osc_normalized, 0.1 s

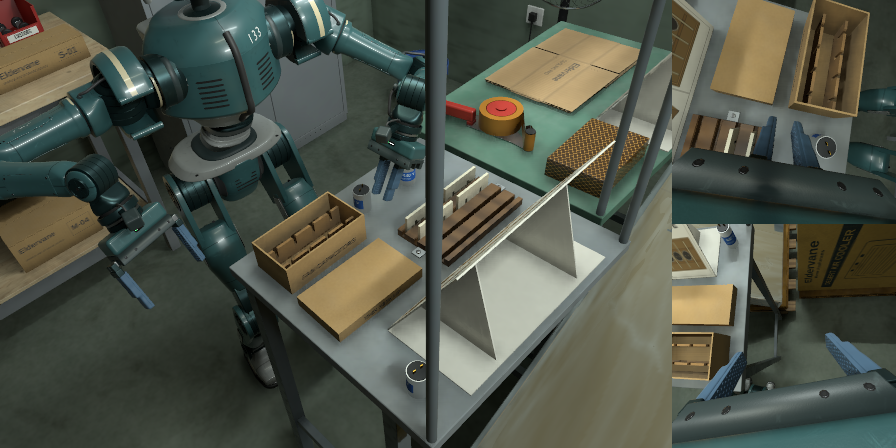R 435 -334 181, 48 17 -86, 31 -95 -1, 110. L 448 117 113, 4 -48 -88, -100 -10 0, 22. Base. Camera 1169 -436 890, -63 37 -69, 59 80 -11

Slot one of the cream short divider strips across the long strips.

[0.000, 0.000, 0.000, 0.000, 0.000, 0.000, -1.00, 0.058, 0.121, -0.007, 0.000, 0.000, 0.000, 0.60, 0.000, 0.000, 0.000]
